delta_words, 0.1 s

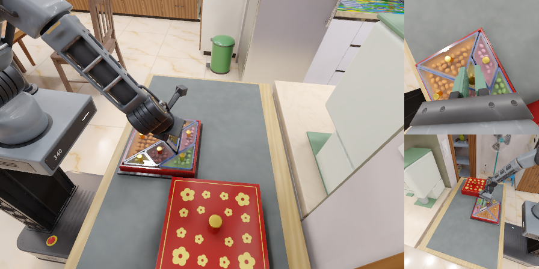R -62 495 464, 24 80 56, 92 -1 -39, 15. Camera 599, 4 75 66, 100 -5 0

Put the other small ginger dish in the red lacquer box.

R down 15 tipaway 0 close 15
